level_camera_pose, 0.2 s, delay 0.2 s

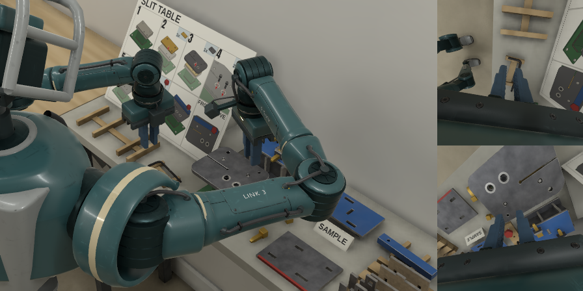R 73 927 1133, 2 100 2, -38 -1 92, 22. L -159 979 1250, -5 100 7, 80 0 60, 14. Base. Camera 1070, 0 62 78, 100 0 0
R518732533502600502462499592022 L460745563495600507580500560014 B500500500

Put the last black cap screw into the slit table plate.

R528731536505600505405503533022
